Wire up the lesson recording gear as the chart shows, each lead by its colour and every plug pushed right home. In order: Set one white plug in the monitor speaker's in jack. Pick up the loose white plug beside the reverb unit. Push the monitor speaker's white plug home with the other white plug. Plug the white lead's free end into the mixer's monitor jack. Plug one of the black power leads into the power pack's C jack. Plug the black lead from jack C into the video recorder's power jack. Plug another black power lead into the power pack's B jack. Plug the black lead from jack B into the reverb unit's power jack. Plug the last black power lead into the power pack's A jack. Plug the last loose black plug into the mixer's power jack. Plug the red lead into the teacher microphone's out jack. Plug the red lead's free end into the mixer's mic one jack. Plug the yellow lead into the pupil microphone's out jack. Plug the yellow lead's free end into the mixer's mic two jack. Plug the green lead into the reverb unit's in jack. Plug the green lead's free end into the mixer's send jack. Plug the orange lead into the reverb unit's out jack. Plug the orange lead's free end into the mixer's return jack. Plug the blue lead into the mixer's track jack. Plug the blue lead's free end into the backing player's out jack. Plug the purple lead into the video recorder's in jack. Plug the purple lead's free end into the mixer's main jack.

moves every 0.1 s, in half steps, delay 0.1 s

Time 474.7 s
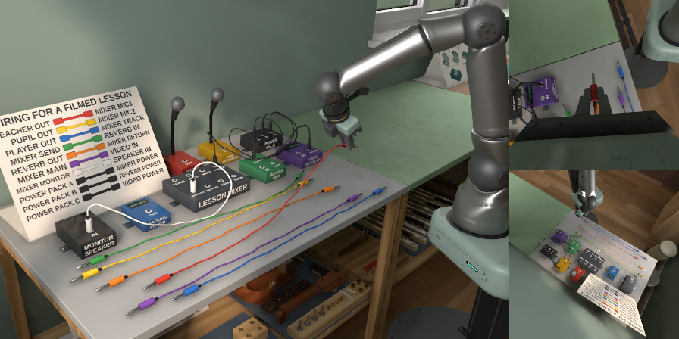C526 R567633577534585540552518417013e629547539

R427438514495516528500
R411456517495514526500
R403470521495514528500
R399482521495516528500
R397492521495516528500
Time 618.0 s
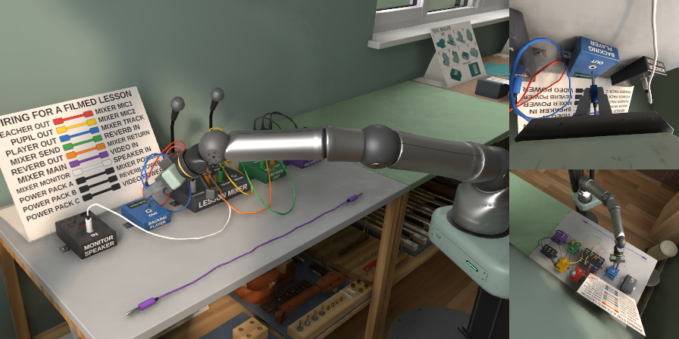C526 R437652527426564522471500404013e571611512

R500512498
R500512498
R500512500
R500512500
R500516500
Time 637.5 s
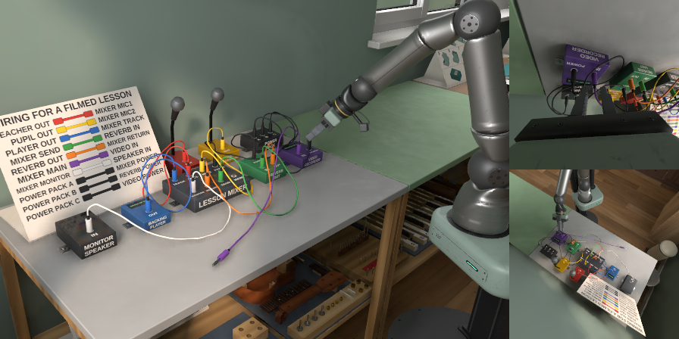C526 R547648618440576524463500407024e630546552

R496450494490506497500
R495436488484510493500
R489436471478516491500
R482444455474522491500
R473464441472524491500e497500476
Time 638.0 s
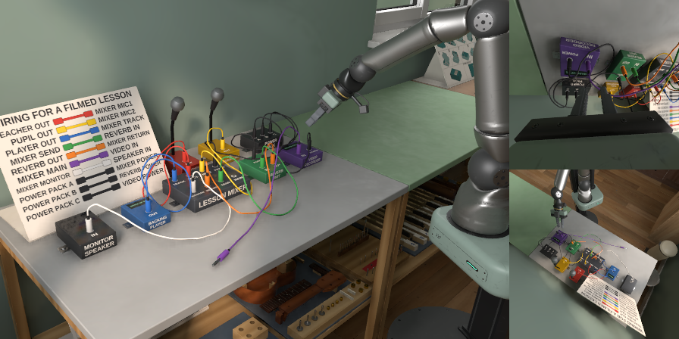C526 R545633613446582519453489412024e637544547

R468482428473522489500e481502473
R462494418473522489500
R462500418472522491500
R460502416472522491500
R460502416470522490500
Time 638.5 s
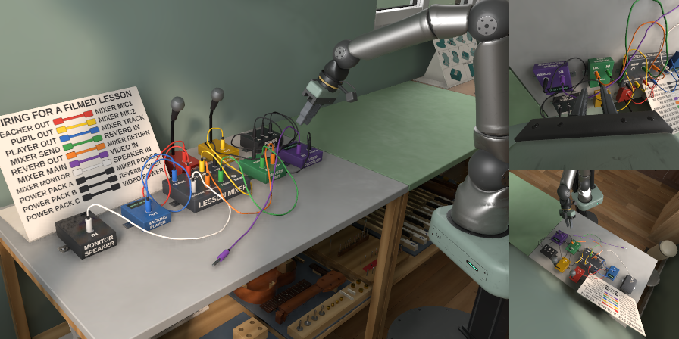C526 R536629592458590507434474429024e630545540

R460502416470522490500
R460502416472522491500
R460502414472520491500
R460500416470520490500
R460500416470522490500
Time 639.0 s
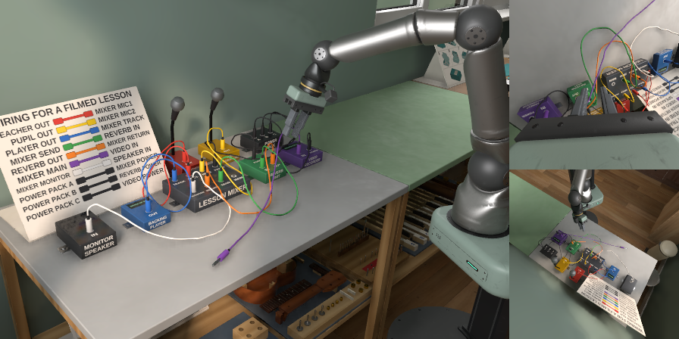C526 R525630569467594490418466453024e620549534

R460500414472522491500
R460500416472522491500e465522474
R458500414470520490500e463522476
R458500416470520490500e467520480
R460498418472522491500
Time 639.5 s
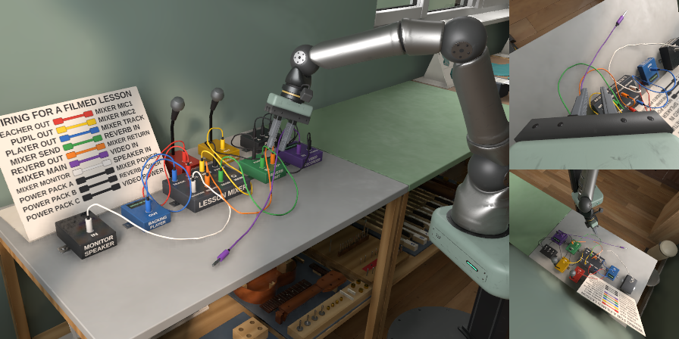C526 R514630544472592471408466481024e611555527

R460498416472522491500
R458498416472522493500
R458502418470522492500
R458506416470520490500
R460514420472520491500
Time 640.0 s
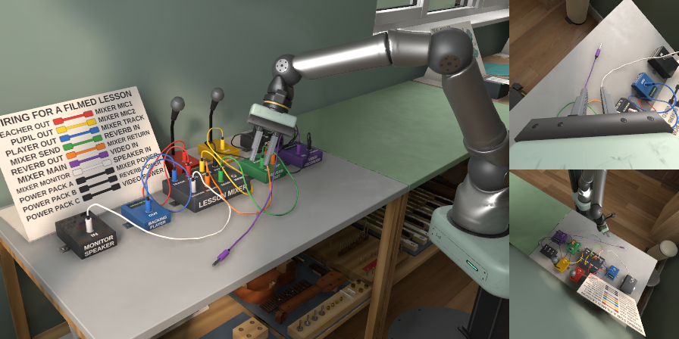C526 R503630521472584454404474509024e603561523

R462526424472522491500
R465542434472522491500
R471558444472522491500
R480568459472522493500e470530490
R485576473472522493500e470530494
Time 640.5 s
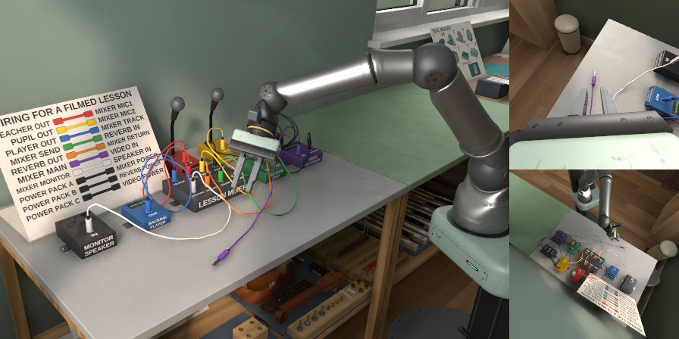C526 R494641502469573439407489534024e594569520

R491580483476518493500e470530500
R496578494484512495500e470528502
R500562498492506498500
R500540500496504500500
R500520500
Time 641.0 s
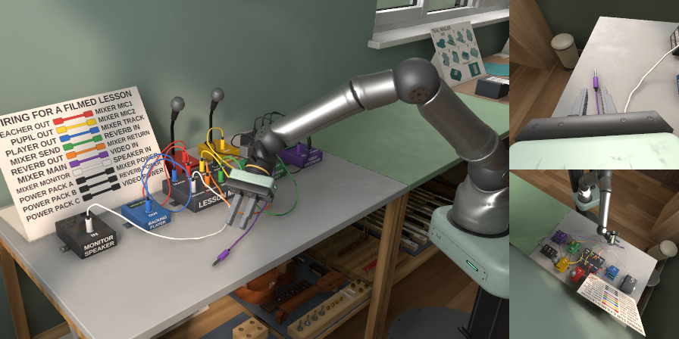C526 R492660499465565432411500546024e587576520

hold
hold
hold
hold
R495502490
R487506479
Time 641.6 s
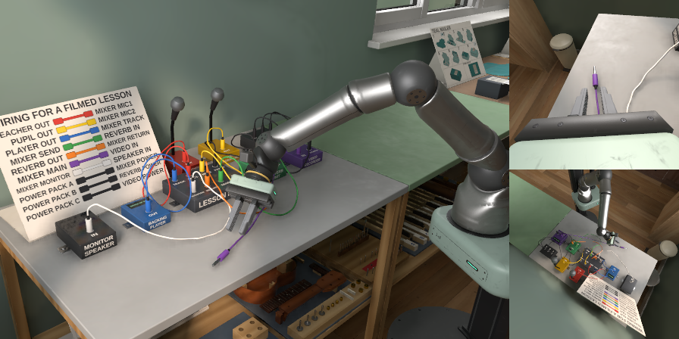C526 R491661498464564432412500547024e587576519

R480512467
R476516463
R480522465
R487526473
R493526484
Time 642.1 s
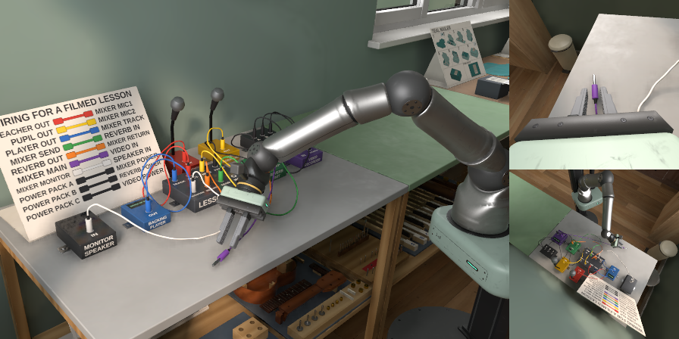C526 R486667490465564432411500546024e584582516

R496524494
R498518498
R498512498
hold
hold
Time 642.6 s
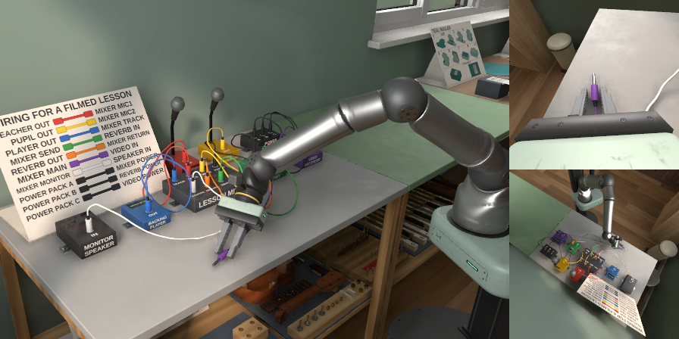C526 R486671489465564432411500546023e582584516

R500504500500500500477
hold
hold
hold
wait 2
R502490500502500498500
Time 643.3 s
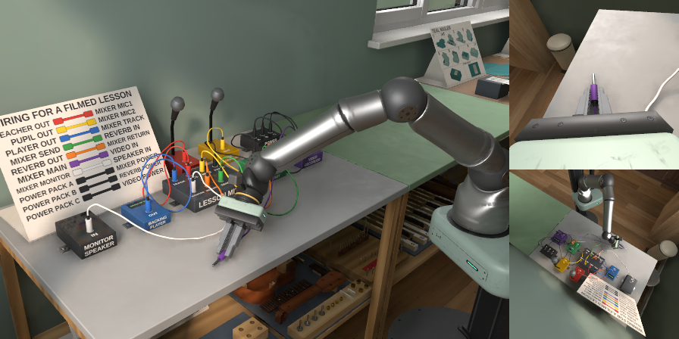C526 R486671489464564432412500547013e582584516

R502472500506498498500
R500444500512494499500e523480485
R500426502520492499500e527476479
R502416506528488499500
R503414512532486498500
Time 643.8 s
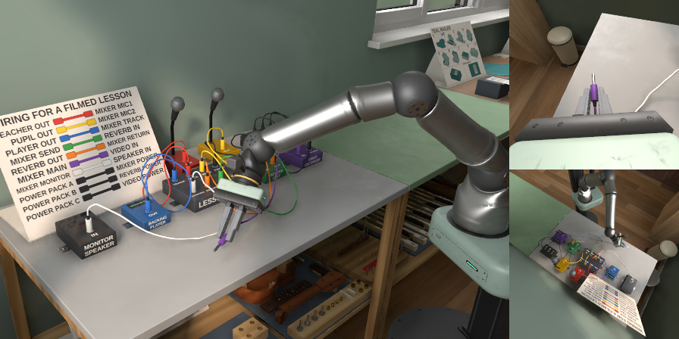C526 R486655489469574440409494540014e588579513

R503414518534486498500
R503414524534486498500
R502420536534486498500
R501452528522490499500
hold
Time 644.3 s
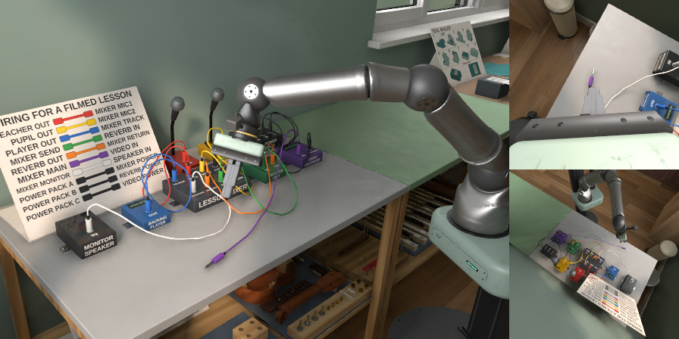C526 R487634496476589461405486526000e591576512

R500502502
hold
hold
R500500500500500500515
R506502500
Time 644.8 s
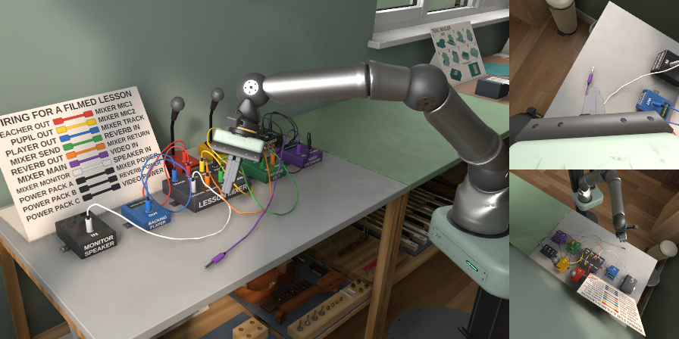C526 R487634497476589461404486526006e591576512

R512508501498502500518
R516518501492506502500
R516530501486510501500
R510538499482514503500
R504544496476518503500
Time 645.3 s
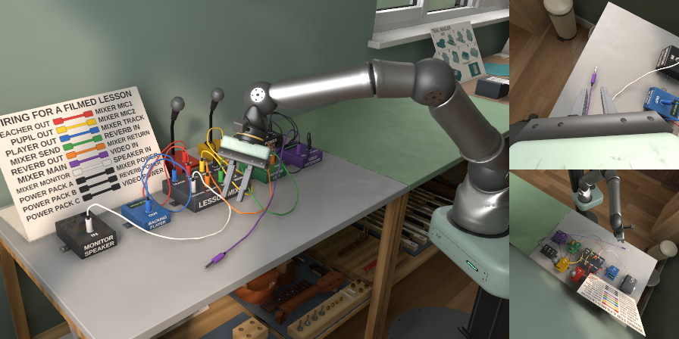C526 R490641497472584454407487534024e595572512

R502546498472520503500
R498546498472520503500
R498544496474520505500
R498546498474520505500
R498544498478516503500
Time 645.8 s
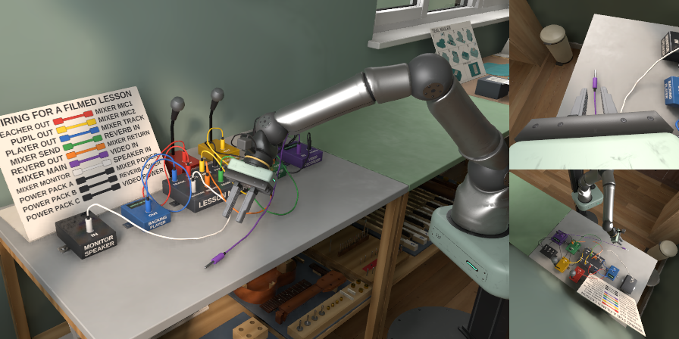C526 R490653496459569441415496553024e593571517

R498542500484512501500e484514503
R500532500
R500522500498502500500
R500510500
hold
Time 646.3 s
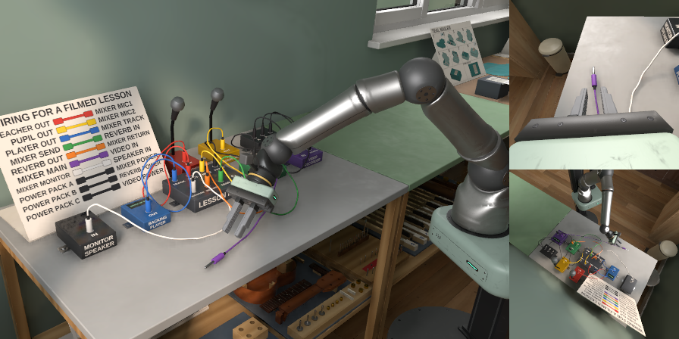C526 R490661496456565438419500558024e590574517

hold
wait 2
R493502490498500500500
R485506479
R480514469
R476516463500500502500
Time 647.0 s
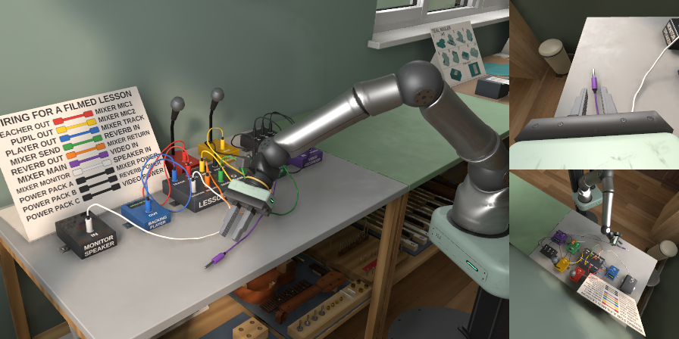C526 R487662492456564438419501558024e589576515

R476522467
R481528477
R489526487
R494524494
R498518496
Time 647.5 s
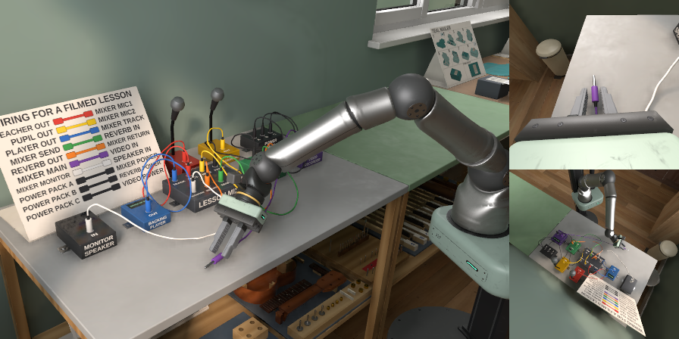C526 R483669486455564438419500558024e585582513

R500514498
hold
hold
R500502502500500500476
hold
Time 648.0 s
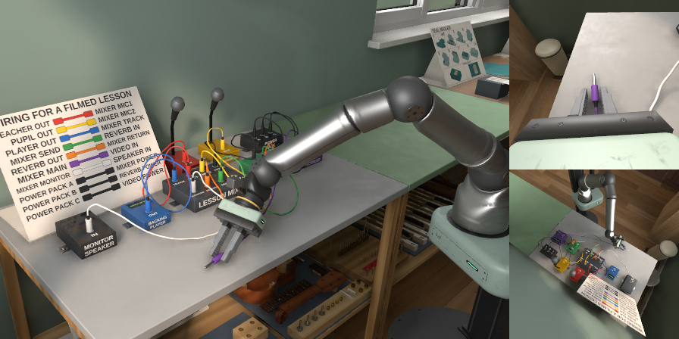C526 R483671486455564437419500558013e584583513

R500502500
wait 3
R500490500502500500500
R500472500504498498500
R502446500510494499500e521480487
R502432502518492497500
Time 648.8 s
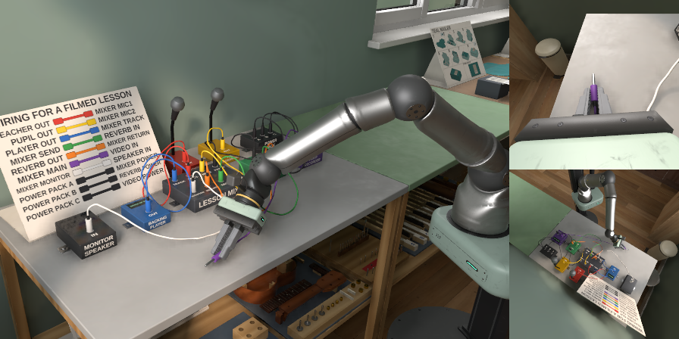C526 R483666486456565438418499557013e586580512

R502420502526488497500
R501416510530486496500
R503416514532484496500
R505418520532484496500
R504422532530484496500
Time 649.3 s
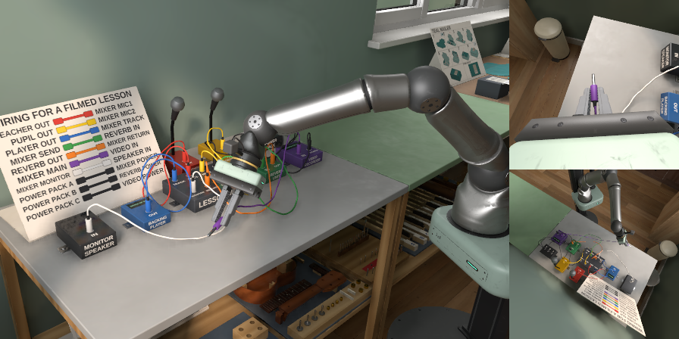C526 R484644488465581453411488544013e592576509

R506426542530484496500
R505436556532486496500e496504504
R507444566532486498500e492506508
R508456577532484496500e489506515
R507466587532484496500e487504519
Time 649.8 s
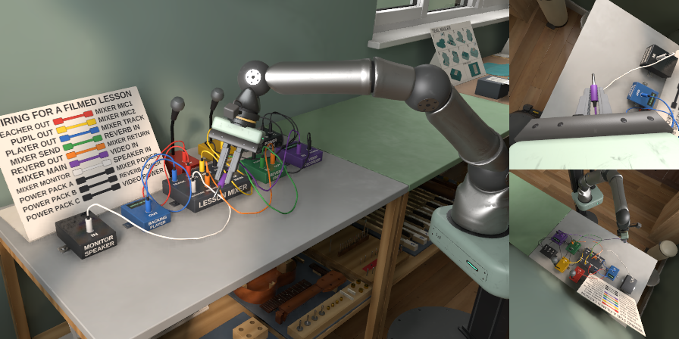C526 R485626503473593475406480526013e591576512

R507478591530484496500e487504517
R507488593530484496500
R507494594532484496500
R507498596532486496500
R507498596532486496500
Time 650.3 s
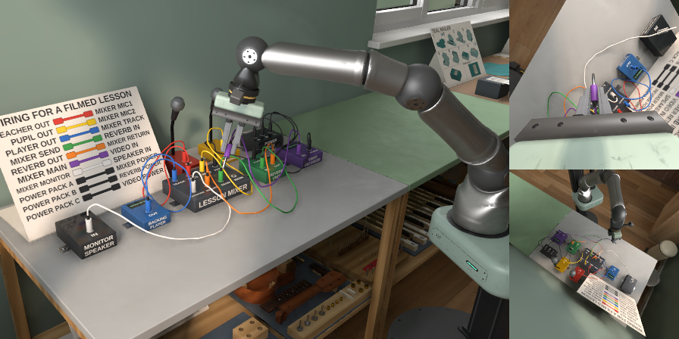C526 R487621529479598500402479505013e588577516

R507500596532484496500
R509500595532484496500
R507500594532484498500
R507504594532484498500
R507512591532486496500
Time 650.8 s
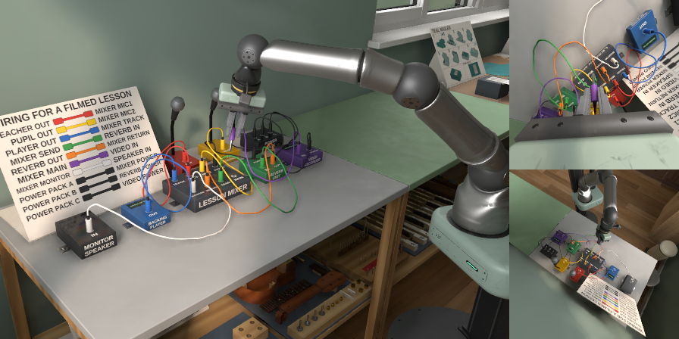C526 R489621556480594527403483484013e588576518

R504528578534486496500
R503548564534484498500e496518466
R502566544532484498500e498524456
R501576526530486498500
R499580512524490497500
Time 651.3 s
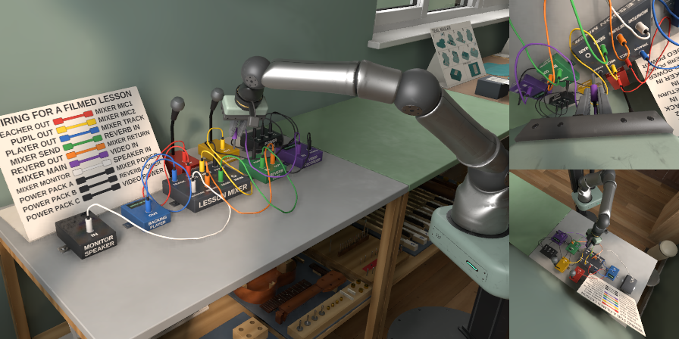C526 R490633574477583551406494467013e587581509

R498578504518492497500
R500560500510494499500
R500538498504498500500
R500518498
hold
